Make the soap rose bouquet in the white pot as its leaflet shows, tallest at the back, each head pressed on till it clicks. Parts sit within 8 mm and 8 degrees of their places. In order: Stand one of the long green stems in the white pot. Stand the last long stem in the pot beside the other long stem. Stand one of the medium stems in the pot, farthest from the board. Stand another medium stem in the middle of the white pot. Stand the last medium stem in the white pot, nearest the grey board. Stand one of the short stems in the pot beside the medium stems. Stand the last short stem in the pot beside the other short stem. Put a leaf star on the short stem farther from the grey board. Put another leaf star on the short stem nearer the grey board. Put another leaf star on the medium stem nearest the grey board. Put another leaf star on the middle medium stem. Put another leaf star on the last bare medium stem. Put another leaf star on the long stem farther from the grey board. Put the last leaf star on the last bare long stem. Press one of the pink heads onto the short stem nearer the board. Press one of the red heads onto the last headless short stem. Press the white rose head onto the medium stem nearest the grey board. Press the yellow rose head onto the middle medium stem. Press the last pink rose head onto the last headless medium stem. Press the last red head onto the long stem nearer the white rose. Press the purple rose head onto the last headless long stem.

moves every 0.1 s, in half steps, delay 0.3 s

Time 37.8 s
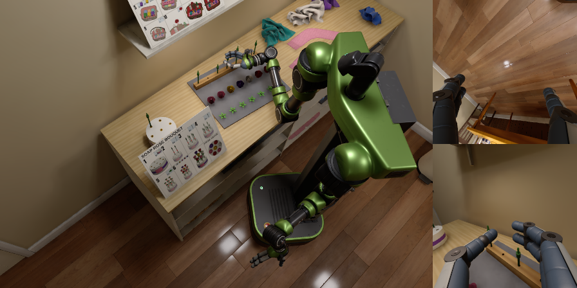C562 R519830563405511528528499596024t500479645i512520647m488520646e595846482 L561889300470588463594533501126t500575645i512426647m488426647e630843373

R566510591500516500500
R544514572500514500500
R525514551500512500500
R511512529500510500500
R505506514
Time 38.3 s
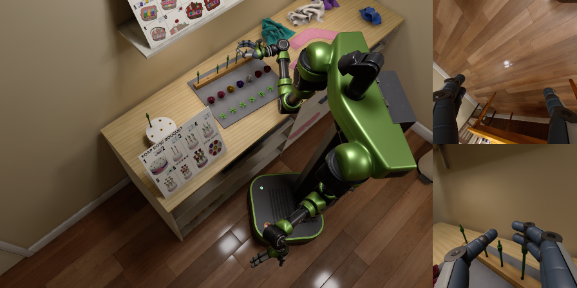C562 R536831584408510538538500592024t500479645i512520647m488520646e597843494 L561889300470588463594533501126t500575645i512426647m488426647e630843373

R501502504500504500500
hold
hold
hold
hold
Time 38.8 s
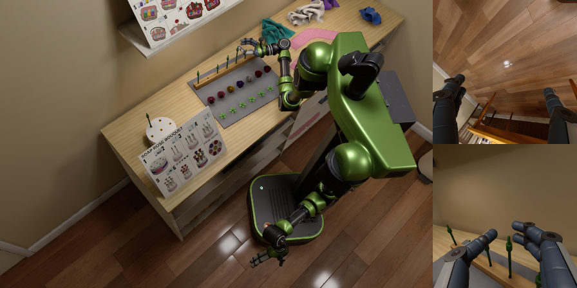C562 R538833590410510543543500590024t500479645i512520647m488520646e598842497 L561889300470588463594533501126t500575645i512426647m488426647e630843373

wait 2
R500514500
R500530503
R499548506
R496556508
R487552509
R481540511
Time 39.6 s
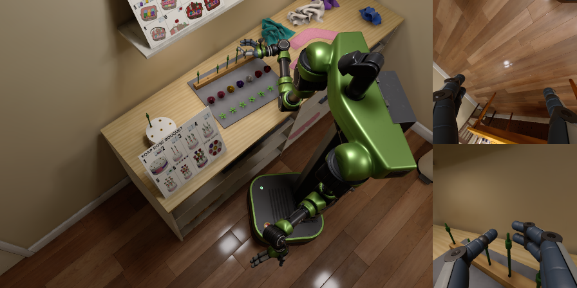C562 R538838591410510543543500590024t500479645i512520647m488520646e598842497 L561889300470588463594533501126t500575645i512426647m488426647e630843373

R484524509
hold
hold
R500498497
hold
